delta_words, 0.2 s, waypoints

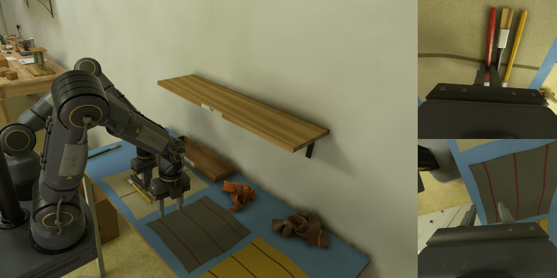R -83 662 739, 0 100 0, 86 0 52, 50. L -209 768 1016, 0 100 0, -75 0 -66, 11. Base. Camera 784, 3 48 88, 100 -6 0

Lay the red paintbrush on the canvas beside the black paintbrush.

R right 0 L right 0 open 15 B500500500
